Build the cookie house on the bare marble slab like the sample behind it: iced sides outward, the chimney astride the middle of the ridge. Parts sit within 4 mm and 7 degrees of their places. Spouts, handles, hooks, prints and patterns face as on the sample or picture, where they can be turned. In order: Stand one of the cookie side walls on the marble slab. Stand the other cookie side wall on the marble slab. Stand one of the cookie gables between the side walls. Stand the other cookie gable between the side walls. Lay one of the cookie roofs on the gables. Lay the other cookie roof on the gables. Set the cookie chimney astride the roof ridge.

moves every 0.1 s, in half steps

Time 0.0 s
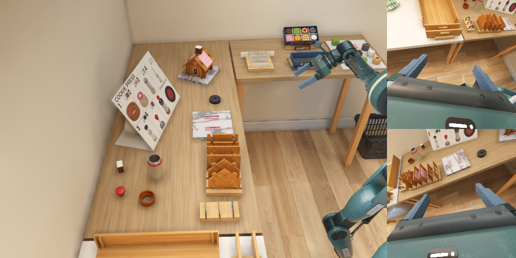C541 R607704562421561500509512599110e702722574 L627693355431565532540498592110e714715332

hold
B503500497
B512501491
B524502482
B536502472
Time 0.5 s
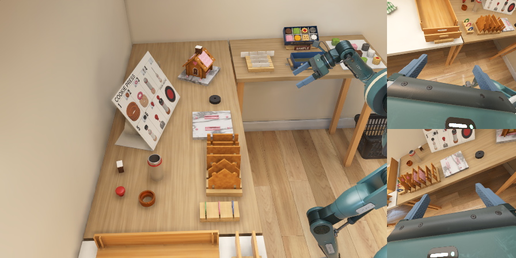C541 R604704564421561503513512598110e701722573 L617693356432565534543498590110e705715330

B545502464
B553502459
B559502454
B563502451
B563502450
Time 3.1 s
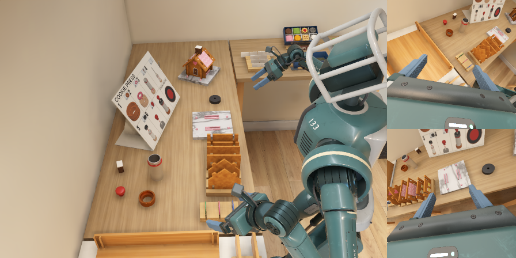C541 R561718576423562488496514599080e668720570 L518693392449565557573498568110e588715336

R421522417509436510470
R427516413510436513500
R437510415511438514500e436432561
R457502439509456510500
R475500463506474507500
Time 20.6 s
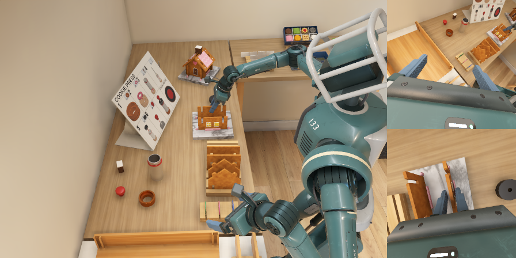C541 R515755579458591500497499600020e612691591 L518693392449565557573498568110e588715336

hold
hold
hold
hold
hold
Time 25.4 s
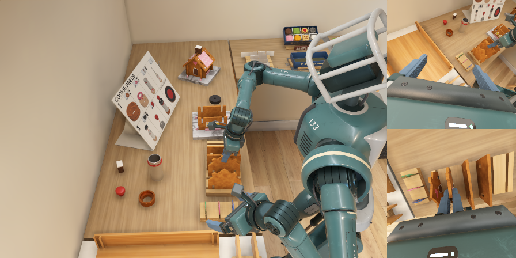C541 R525735479476597500501500600007e559685552 L518693392449565557573498568110e588715336

R497390516502486496500
R492402538502472496500
R485438568502462495500
R479474591502454495500
R478496600501450494500
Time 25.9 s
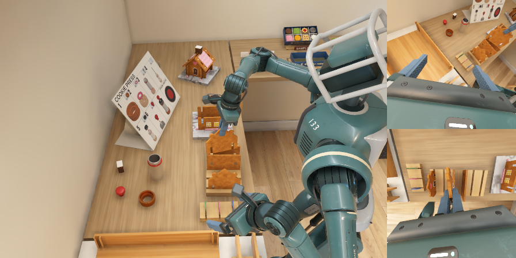C541 R521714494480598496473498596007e566676562 L518693392449565557573498568110e588715336

R478502595501450494500
R478502593502448496500
R479502591502444496500
R479502591500444496500
R480502590499444497500
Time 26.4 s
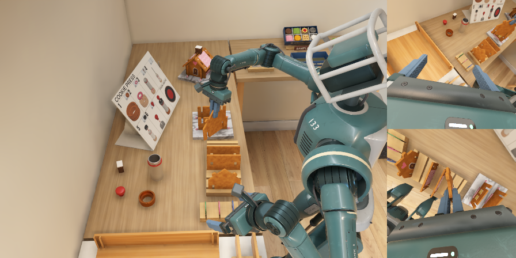C541 R515715520489599488430500571007e577680574 L518693392449565557573498568110e588715336

R480502590497444501500
R478502593496446500500
R478500595496446500500
R478500595495448502500
R476502599495450502500
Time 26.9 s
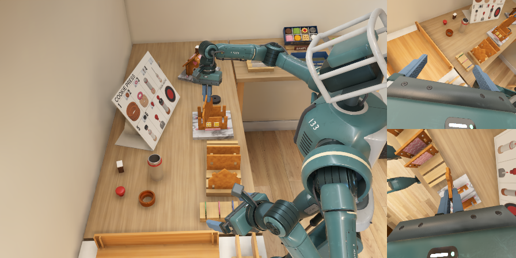C541 R509715546496598480404502528007e581681578 L518693392449565557573498568110e588715336

R476504599497454503500
R479516587497462503500
R483530567497472503500
R490534537499484502500
R495530511
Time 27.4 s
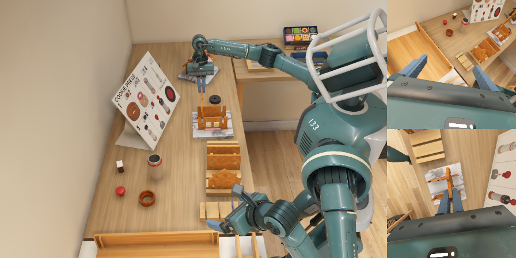C541 R505721567502597476400501498007e578682575 L518693392449565557573498568110e588715336

R500518500
hold
hold
hold
R499508502499500502500
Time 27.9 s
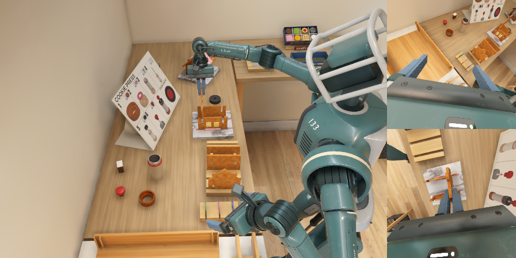C541 R505723567501597477400501497007e578683576 L518693392449565557573498568110e588715336

R498520505500500504500
R498532505
R499536502
R500534500
R500526500
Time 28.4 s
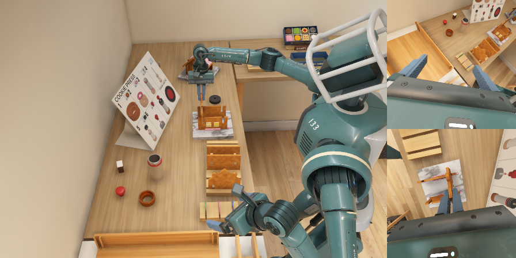C541 R504732568500597477400499497007e580686577 L518693392449565557573498568110e588715336

R500514500
R500504500
hold
hold
R500508500
R500516500
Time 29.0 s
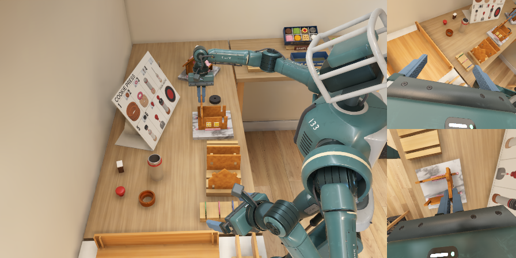C541 R504735568500597477400499497007e580688577 L518693392449565557573498568110e588715336

R500524500
R500532500
R499534502
R499530502
R500524500
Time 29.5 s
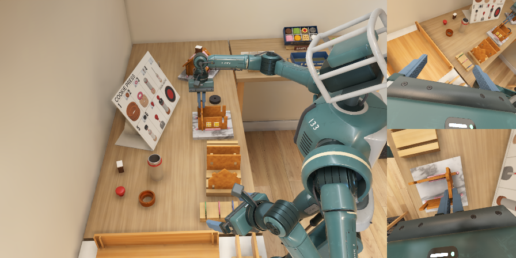C541 R504743568500597477400499497007e580691576 L518693392449565557573498568110e588715336

R500514500
R498506499
hold
hold
R501500498498500499513
hold
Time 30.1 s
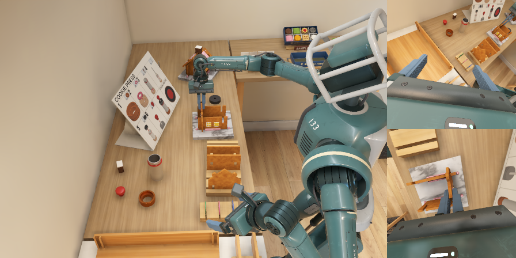C541 R504744568500597477400499497007e580692576 L518693392449565557573498568110e588715336

R500500500
hold
hold
hold
R499480502
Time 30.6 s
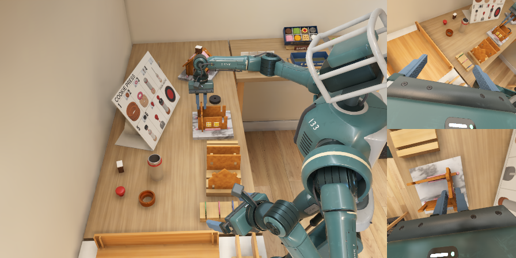C541 R504744568500597476400499497020e580692576 L518693392449565557573498568110e588715336

R502456501501498503500
R505424489502492505500
R510406474503486508500
R514412443504476511500e516462514
R520432415506468516500
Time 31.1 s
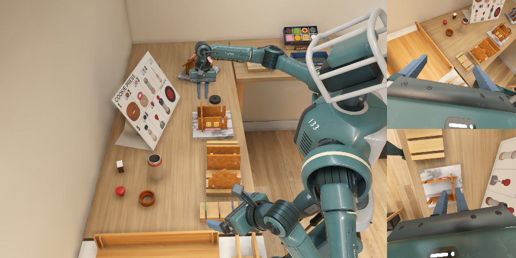C541 R506724561496598478401493486020e582684579 L518693392449565557573498568110e588715336

R522452400509462519500
R523470399509460519500
R524482397511458520500
R522488396513456521500
R521492398513456519500
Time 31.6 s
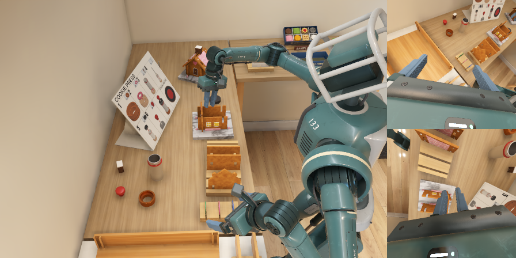C541 R512716533484598485417479448020e583682580 L518693392449565557573498568110e588715336

R520496400516454518500
R522500400518454519500
R522502400518456519500
R521504398519456517500
R520506395521456516500
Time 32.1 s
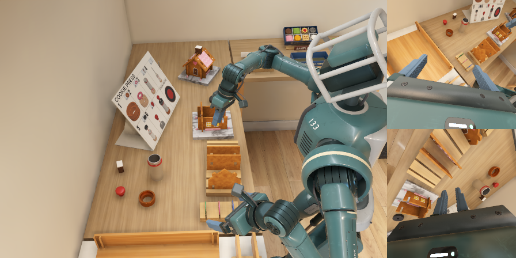C541 R519715504471596492452479415020e573680571 L518693392449565557573498568110e588715336

R522512396522458514500
R522518396520460513500
R522530396520462513500
R521542402519466511500
R515552417516474509500
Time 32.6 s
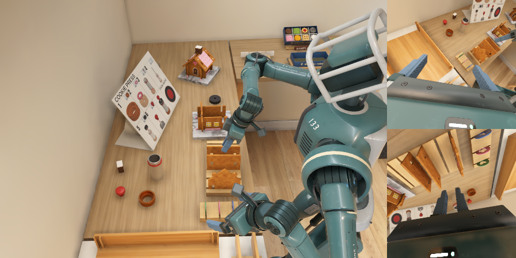C541 R525722475461592499489494401020e558678550 L518693392449565557573498568110e588715336

R507556440513482506500
R503548469505490502500
R498532490502496501500
R497516501
hold
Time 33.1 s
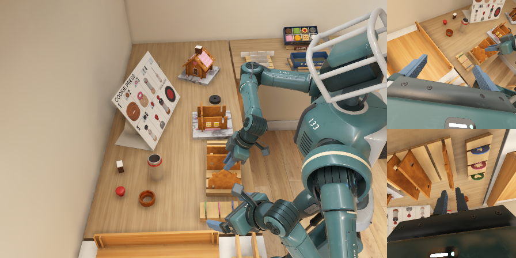C541 R526733467458591501499501400020e555682542 L518693392449565557573498568110e588715336

hold
R500500500
R500502500
R495516498497500501500
R490530498
R489538500497498501500
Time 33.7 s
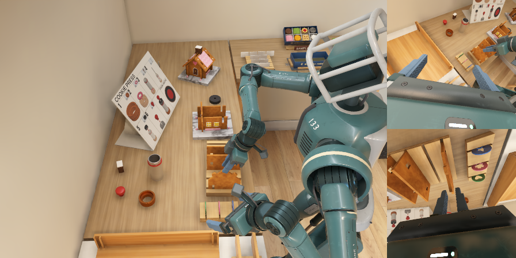C541 R524737466458591500499499400020e555684542 L518693392449565557573498568110e588715336

R492540499
R494534499
R496522500
R498510499
hold
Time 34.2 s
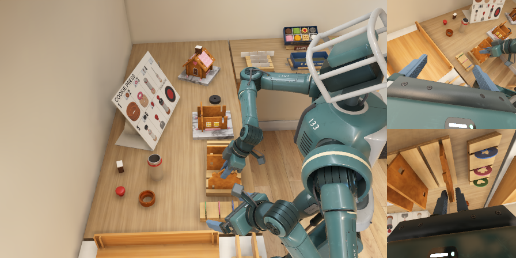C541 R523744466457590499500499400020e555688542 L518693392449565557573498568110e588715336

hold
hold
R500500500500500500488
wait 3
R500500500
hold
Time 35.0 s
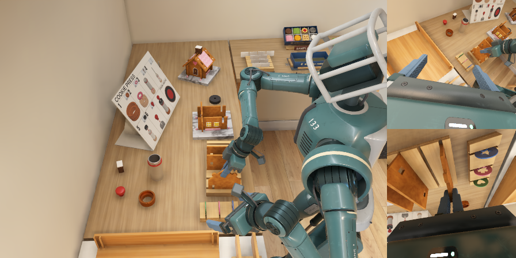C541 R523744466457591499499499400007e555688542 L518693392449565557573498568110e588715336

hold
R500480500
R500454500
R500420500
R502396505500504500500
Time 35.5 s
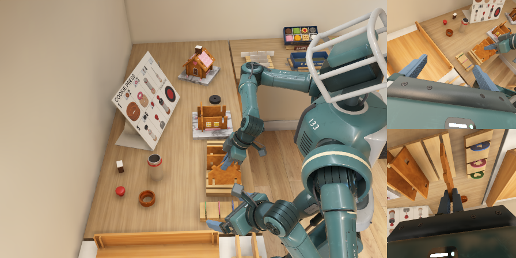C541 R523731467457590499499499400007e555682543 L518693392449565557573498568110e588715336

R504390526499514497500
R503402552496526494500
R505444583497536492500
R505480607497542492500
R506498614497546492500
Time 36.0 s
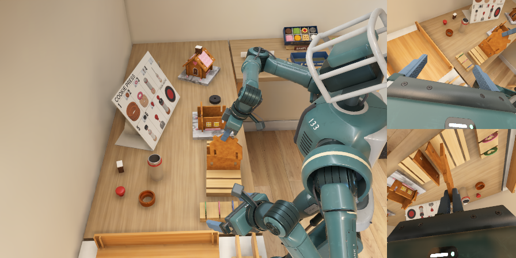C541 R524714487464593508469497405007e561672554 L518693392449565557573498568110e588715336

R506504614497550492500e548484569
R505506612501550494500e548482560
R506502610502552495500e545492553
R507502608502552496500e549480548
R507504608503552499500e550480544
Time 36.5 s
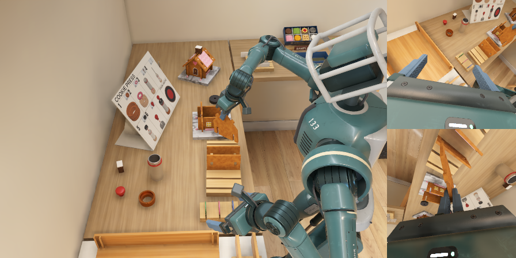C541 R526715519477595523427499431007e574669571 L518693392449565557573498568110e588715336

R507502608504554500500
R507502608504552500500e546494535
R505502612506550501500e547484532
R507502612508548501500e544490528
R506502614509544504500
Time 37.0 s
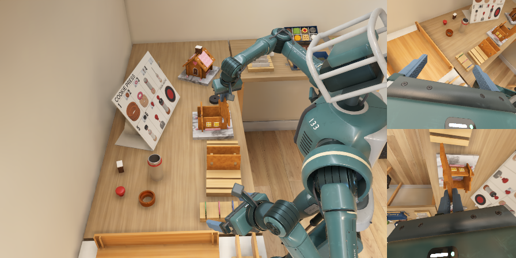C541 R528716550491593536404501474007e587666580 L518693392449565557573498568110e588715336

R506506614509540504500
R506518599509534504500
R504530576507524503500
R499534541504512502500
R500530511502504501500
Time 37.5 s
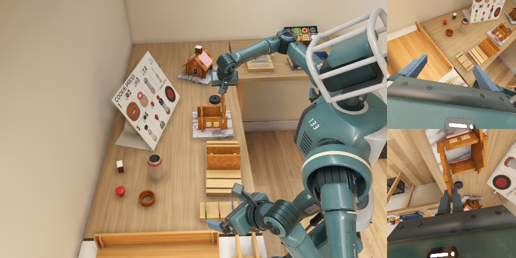C541 R528723571498590543400499497007e595670585 L518693392449565557573498568110e588715336

R500516500
hold
hold
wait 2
R496504498
R494510499499498497500
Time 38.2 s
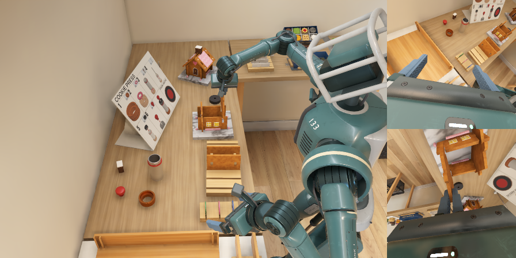C541 R528725570498590543400499497007e595671585 L518693392449565557573498568110e588715336

R496522500
R498532499
R500534500
R500528500
R500516500
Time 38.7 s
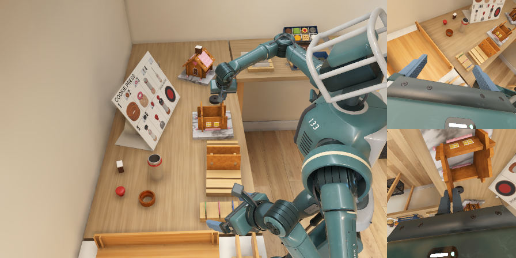C541 R528732570499590543400500496007e594674585 L518693392449565557573498568110e588715336

hold
hold
R500498500
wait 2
R500506500
R502516501
R502526501
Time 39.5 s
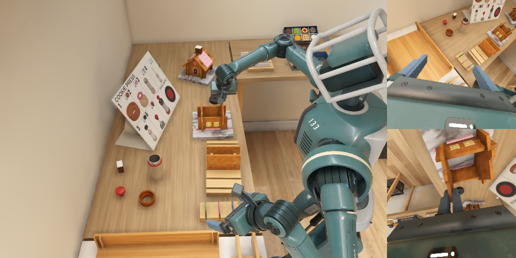C541 R528734570498590543400500496007e594675585 L518693392449565557573498568110e588715336

R500530500
R500534500
R500532500
R500524500
R500514500
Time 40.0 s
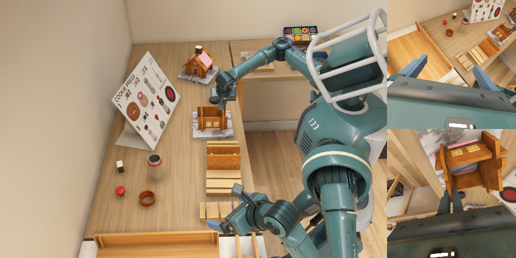C541 R528742571498590543400500496007e593679585 L518693392449565557573498568110e588715336

hold
hold
hold
R500500500500500500513
hold
hold
